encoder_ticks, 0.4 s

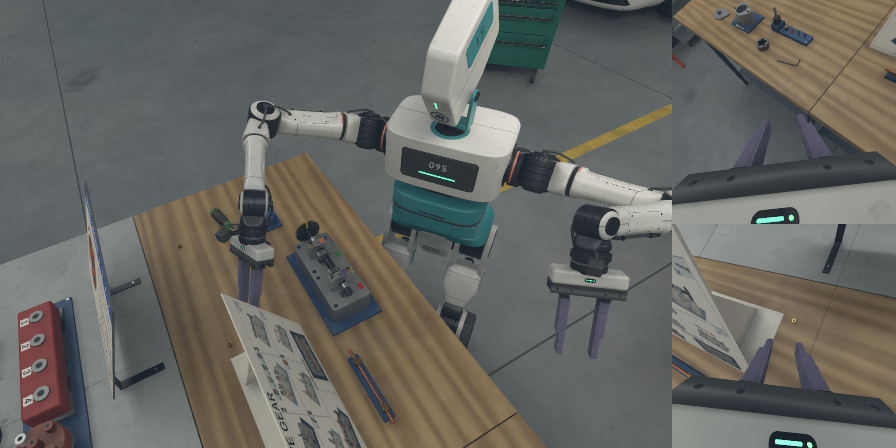R joints 119 52 -120 89 -86 56 60, 630 -313 102, 51 9 -86, -33 -90 -28, 41. L joints 123 76 -98 118 -102 91 50, 485 399 192, 54 19 -82, 21 -97 -10, 50. Torso joints 313. Base. Camera 1046 186 1025, -59 -33 -73, -44 90 -5
3404,2640,681,3061,1071,2682,2732,41,3450,2909,938,3392,890,3083,2617,50,313,0,0,2048

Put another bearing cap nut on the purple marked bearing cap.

3284,2625,698,2960,1003,2485,2401,41,3450,2908,938,3392,890,3083,2617,50,313,0,0,2048
